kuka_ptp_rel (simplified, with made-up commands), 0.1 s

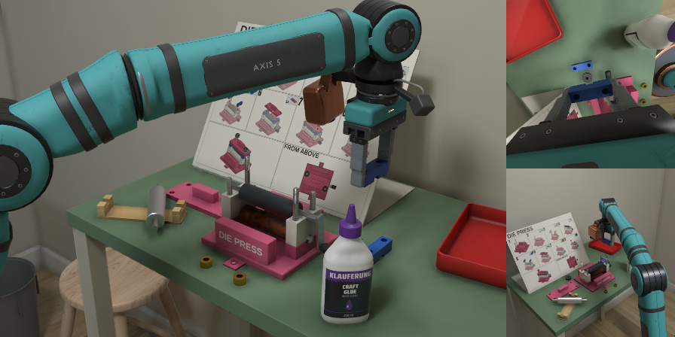R joints 44 19 63 0 98 -119, 621 -545 169, 0 1 -100, -97 26 0, 69. Camera -274 -767 578, 82 40 -41, 43 -90 -1

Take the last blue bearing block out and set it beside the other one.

PTP_REL {A1 0.25, A2 0.51, A3 1.37, A4 0.00, A5 -1.89, A6 -0.26}
GRIP(60.6)
